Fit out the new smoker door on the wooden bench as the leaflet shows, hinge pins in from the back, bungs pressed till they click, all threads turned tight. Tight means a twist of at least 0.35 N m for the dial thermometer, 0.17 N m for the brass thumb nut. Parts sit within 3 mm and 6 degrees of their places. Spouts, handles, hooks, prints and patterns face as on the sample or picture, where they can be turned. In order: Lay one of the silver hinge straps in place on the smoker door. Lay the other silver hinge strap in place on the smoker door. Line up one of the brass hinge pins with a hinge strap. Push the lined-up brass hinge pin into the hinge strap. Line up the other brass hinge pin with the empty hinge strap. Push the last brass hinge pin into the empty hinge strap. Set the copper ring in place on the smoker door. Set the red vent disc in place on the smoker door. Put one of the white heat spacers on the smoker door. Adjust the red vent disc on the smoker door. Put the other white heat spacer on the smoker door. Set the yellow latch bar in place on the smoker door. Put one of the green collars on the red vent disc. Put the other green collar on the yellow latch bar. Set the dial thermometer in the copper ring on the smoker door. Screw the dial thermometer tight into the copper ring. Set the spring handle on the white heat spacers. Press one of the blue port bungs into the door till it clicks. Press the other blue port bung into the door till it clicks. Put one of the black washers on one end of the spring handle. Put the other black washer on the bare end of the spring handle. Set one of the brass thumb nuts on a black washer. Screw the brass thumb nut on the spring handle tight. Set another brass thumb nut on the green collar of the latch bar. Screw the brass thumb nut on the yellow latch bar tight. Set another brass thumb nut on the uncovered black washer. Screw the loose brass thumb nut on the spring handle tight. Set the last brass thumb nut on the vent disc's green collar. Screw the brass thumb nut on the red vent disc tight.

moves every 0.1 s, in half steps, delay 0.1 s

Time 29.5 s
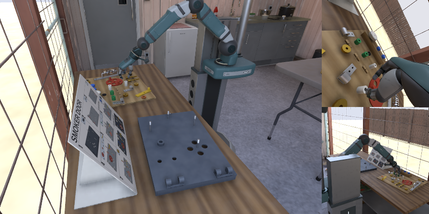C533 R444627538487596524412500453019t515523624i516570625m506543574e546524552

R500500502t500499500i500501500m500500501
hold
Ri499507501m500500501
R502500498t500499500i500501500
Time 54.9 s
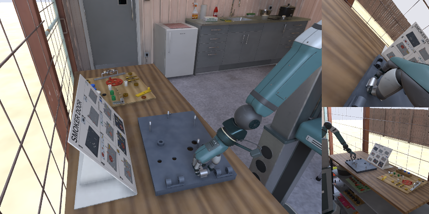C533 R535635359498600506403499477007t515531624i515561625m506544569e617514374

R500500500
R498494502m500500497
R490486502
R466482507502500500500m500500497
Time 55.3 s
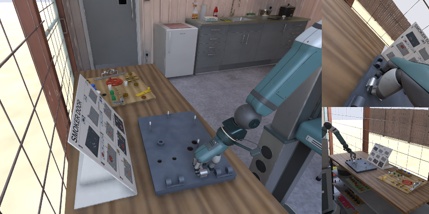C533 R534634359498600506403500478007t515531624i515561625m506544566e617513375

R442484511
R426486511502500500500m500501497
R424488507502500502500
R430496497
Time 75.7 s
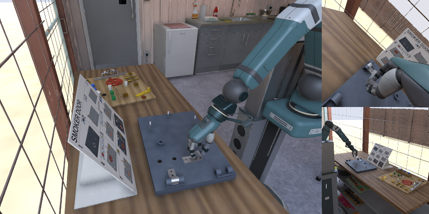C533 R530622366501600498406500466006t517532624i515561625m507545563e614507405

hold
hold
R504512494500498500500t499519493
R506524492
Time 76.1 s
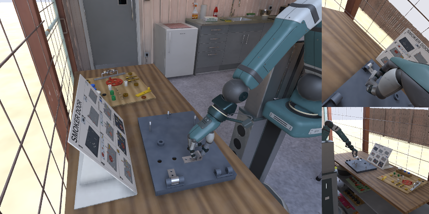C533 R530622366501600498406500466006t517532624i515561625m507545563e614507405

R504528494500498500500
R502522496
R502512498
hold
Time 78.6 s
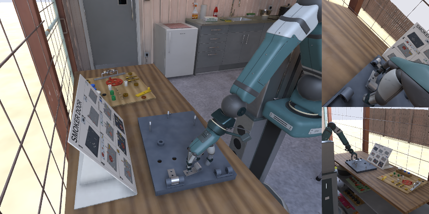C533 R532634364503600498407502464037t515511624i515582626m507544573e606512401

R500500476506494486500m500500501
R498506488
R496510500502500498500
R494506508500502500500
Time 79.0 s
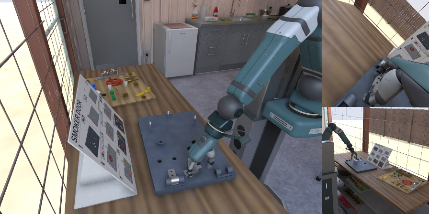C533 R532635360512599503409512461037t515511624i515582626m506544574e605514399

R490502516500504500500
R488502522500506500500
R488502528500508500500
R489502532500508500500
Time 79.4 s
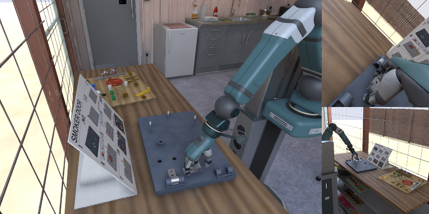C533 R530635364512599502407512464037t515511624i515582626m506544574e603514400

R493502534500506500500
R499502536500506498500i499500499
R503502536500506498500
R507502536500506500500
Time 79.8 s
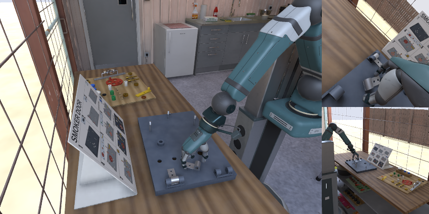C533 R529635371512599502406512469037t515511624i515582625m506544574e603513403

R513500534500506500500
R517500530
R520500526500504498500
R518500520i500500501
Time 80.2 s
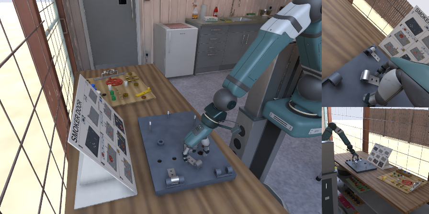C533 R532636377512599501405512473037t515511624i515582625m506544574e605512405

R514496512500502500500t500508500i500495501
R502484502498502502500t500510500i501493500
R494472490496504504500t500503500i501497500
R492472472490506510500t500509499i501490499m500500498
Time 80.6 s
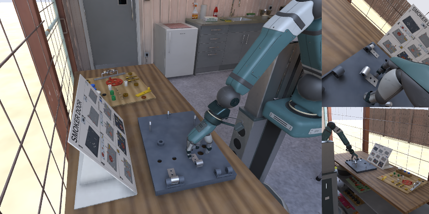C533 R534633379511599500404511475028t515518624i515577625m506544574e609509407

R495480462486508514500t500503500i500495500m500499500
R499488468486508510500t500499500i500499500m500499500
R498492480492506506500t500506499i500493499m500500499
R500496492496502504500t500501500i500499500m500501500
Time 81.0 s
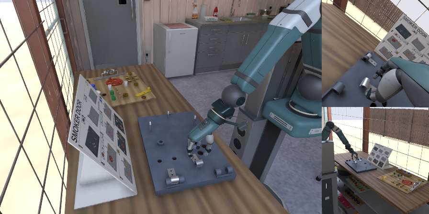C533 R533629373504600491402502479022t515521624i515572625m506543574e611509406

Rt501508499i501492499m500500499
R500500498t500497501i500503501m500500501
hold
hold
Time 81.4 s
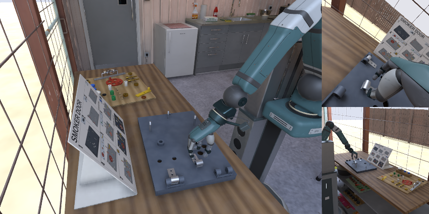C533 R533629372502599489402500480015t515525624i516568625m506543573e611508405

R500502498504496500500
R502506494506490502500
R502520492506490502500
R502530494506492500500
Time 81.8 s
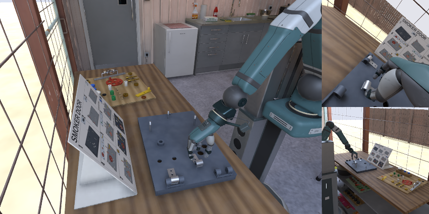C533 R533630371502600492403500476021t515521625i516572626m506543574e610509404

R500528496504494500500
R502520498
R502510500
hold
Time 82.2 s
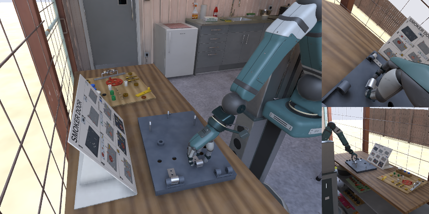C533 R533635370502600494404500472021t515521625i516572626m506543574e607511403

hold
Rt500507500i499494500
hold
Rt500507500i500494500
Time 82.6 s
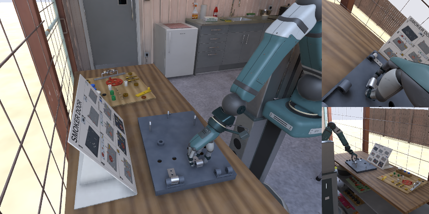C533 R533635370502600494404500472017t515524625i515569626m506543574e607511403

Rt500506500i501493500
Rt500505500i501493500
Rt500501499i500497499
Rt501507497i501493497m500500499
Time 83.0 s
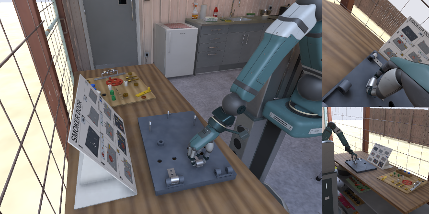C533 R533635370502600494404500472010t515529625i515564626m506543574e607511403

R500502500t501508497i501493497m500500497
Rt501512498i501491498
Rt501512498i501490498m500500497
Rt501513497i501489497m500500497
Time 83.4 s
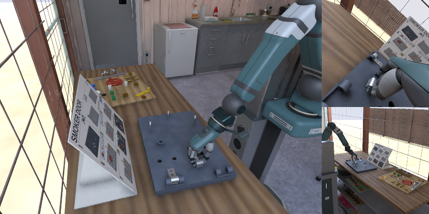C533 R533635370502600494404500472008t515530625i515563626m506544571e607511403

Rt501513496i502488496m500500497
Rt501514496i502487496m500500497
R500500500t501515496i502486496
R502494498t501516495i502485495m500500498
R510486496498502500500t502517495i503484495
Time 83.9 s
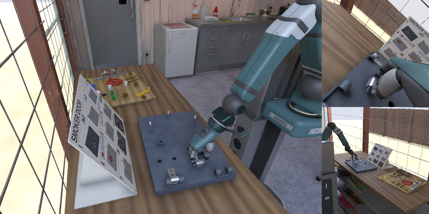C533 R533635370502600494404500472007t515531625i515562625m507544567e607511403

R530478493492506498500t502518494i503483494m500501498
R550478489488510498500
R562488491490508498500t502520493i503481493m500501498
R562498497492504498500
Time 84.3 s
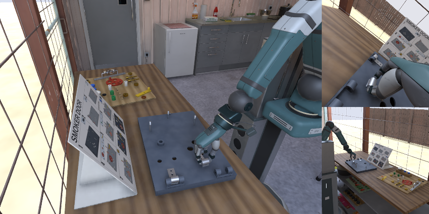C533 R541631368503599488403500477007t515531624i516562625m507545565e615507404

R550504501t502521493i503479492m500500498
R532504501498500498500
R516502498
hold
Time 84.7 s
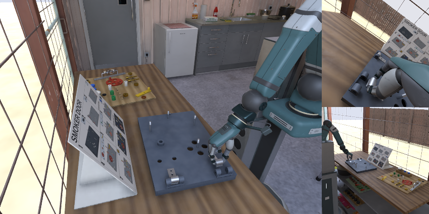C533 R550632368503599485402500478007t515531624i515562625m507545563e618506405

hold
hold
R502508500
R504516500498500502500
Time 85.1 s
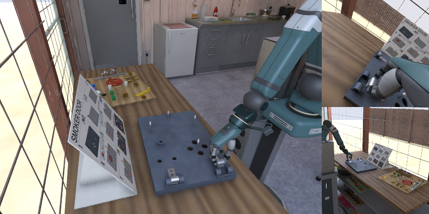C533 R551632368504599485402500478007t515531624i515562625m507545563e618505405

R504516496
R502510494498500500500
R500504492
R500500492498500500500
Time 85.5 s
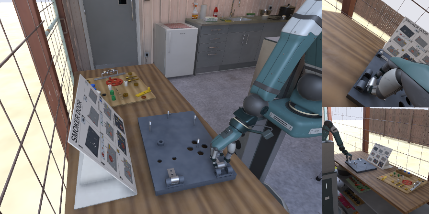C533 R551635367503599484402499478007t515531624i515562625m507545563e615507403

R502500496
R504500498
R504500500
hold
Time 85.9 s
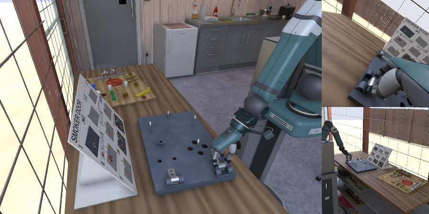C533 R552635367503599483402499478007t515531624i515562625m507545563e615507403

R502500498
hold
R500502498
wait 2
R500500500
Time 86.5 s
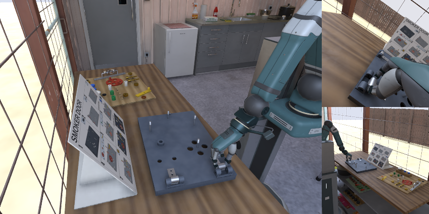C533 R552635367503599483402499478007t515531624i515562625m507545563e615507403

hold
hold
hold
R500500500
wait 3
Rt502515495i502485495
R502502498t501504499i501496499
R502502496t500499500i500501500
Rt500497500i500503500
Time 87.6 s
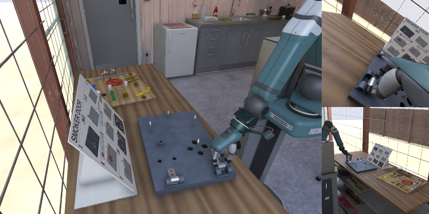C533 R552635367503598483402499478008t515530624i515562625m507545563e615507403

Rt500495500i500505500m500500501
Rt500491500i500509500m500501503
Rt500493500i500509500m500500505
Ri500505500m500500506
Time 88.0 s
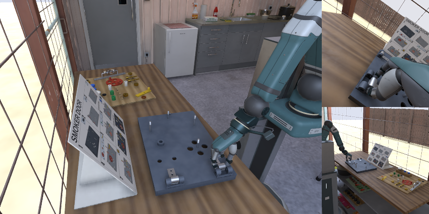C533 R552636366503598483402499478016t515525624i515568626m507545564e615507403

Rt501499500i500501500m499500506
Ri500499500m499499505
Rm500499504
Ri500499500
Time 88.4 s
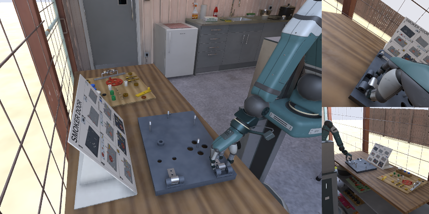C533 R552636366503598483402499478022t515521624i515573626m506544572e615507403

hold
Rt500501500
hold
R500500504500502500500
R498498516500504500500
R493496530500508500500
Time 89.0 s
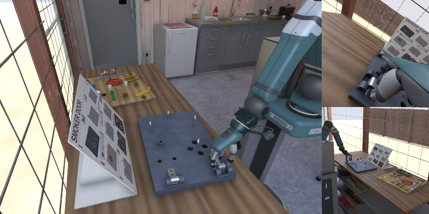C533 R552635368503598483402499480021t515522624i515572626m506544574e616507404

R495496542500512500500
R499496552500514500500
R507498554500512500500
R515502552500512500500
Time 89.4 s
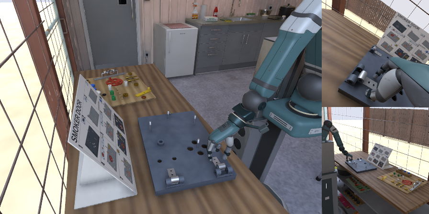C533 R552635378501598482401499489021t515522624i515572626m506544574e617505408

R513502542500508500500
R510502528502506500500
R506506510500502500500
R502510496500498500500
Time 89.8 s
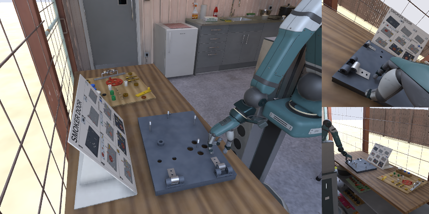C533 R554635384500598482400499493021t515522624i515572626m506544574e618505410

R500508490502496500500
R502506486500496500500
R504502484500496500500
R504502482500494500500
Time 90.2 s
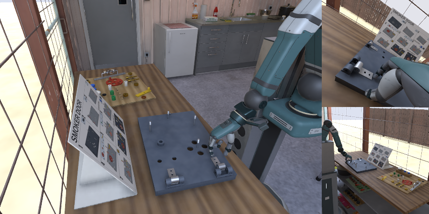C533 R555637381501598482400499490021t515522624i515572625m506544574e617505408

R504502482
R504502482500496498500
R504502484500496498500i500499500
R504502488
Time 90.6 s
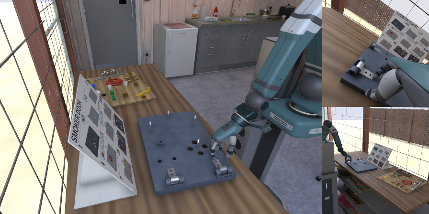C533 R555637378501598482401499487021t515522624i515572625m506544574e617506407

R502502494500498500500
R502500498
R502494500
R500484500
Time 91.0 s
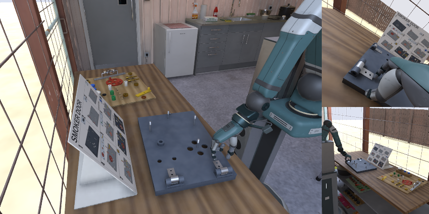C533 R556636377501598483401499486021t515522624i515572625m506544574e618505407

R502472488500498500500
R504464476500494500500
R506470478500494500500
R504482486500496500500
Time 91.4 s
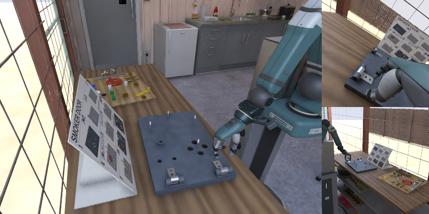C533 R557630374502598483401499483021t515522624i515572625m506544574e624503409

R502492492
hold
hold
hold
R496482492504492502500t500505500i500495500
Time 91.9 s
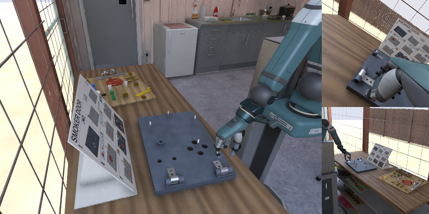C533 R557629373502598482402499482021t515522624i515572625m506544574e625502409

R490464478510482504500
R479454452516466508500t500505500i500495500
R467456425522454512500t500505499i500494499
R468474405524446512500t500500499i500499500
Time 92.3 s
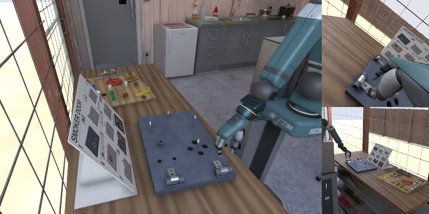C533 R553621366500600492407497464013t515527624i515566626m507544574e628502408

R476492392524444514500t500499500
R488500386522444514500t500499500
R498502384520444516500t500500501
R502502384520444518500
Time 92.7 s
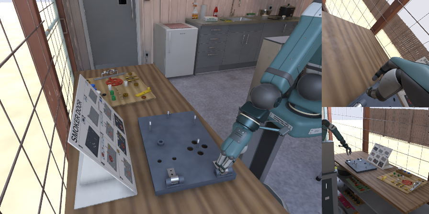C533 R548619347491599507427498432012t515527624i515566625m507544574e623505401

R504502384520446518500
R506502384518448518500
R506502384518450518500
R506504384516450520500
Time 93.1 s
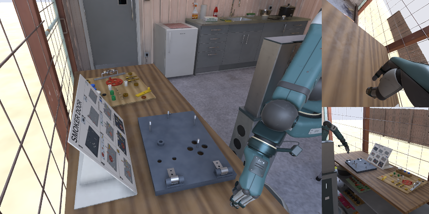C533 R547619319470594515465504406012t515528625i515566626m507544574e617512386

R506504386516450522500
R504502388516452522500
R504502388516454522500
R504504388514456520500
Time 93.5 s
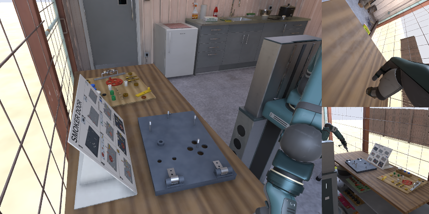C533 R546619298453587513496513401012t515528625i515566626m507544574e615518377

R504504390514458520500
R504504390510464518500
R502504392506470514500
R500504398504478510500
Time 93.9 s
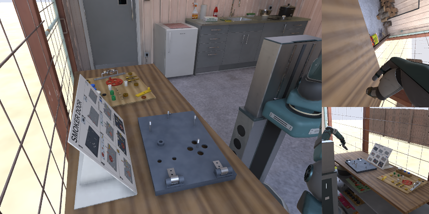C533 R546619270437577503527526407012t515528625i515566626m507544574e612535360

R502502410502484506500
R501502434500490504500
R501500458
R500500482
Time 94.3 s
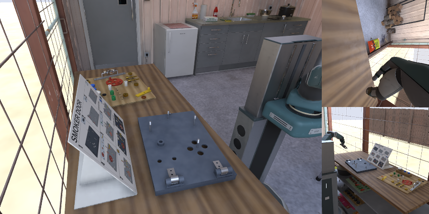C533 R545620254434575498535529411012t515528625i515566626m507544574e611547353

hold
hold
hold
hold
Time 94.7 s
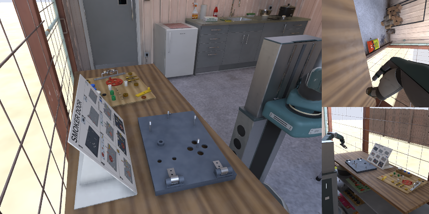C533 R546620252433575497535528411012t515528625i515566626m507544574e610549351

B498500500
R500498500 B495500500
R500498500 B490500500
B486500500
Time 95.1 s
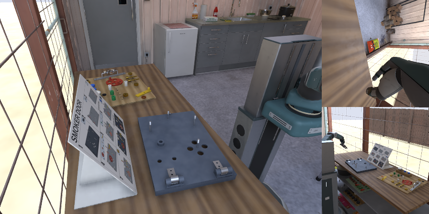C533 R545620253433575497535528411012t515528625i515566626m507544574e610549352

B483500500
B480500500
B475500500
B471500499
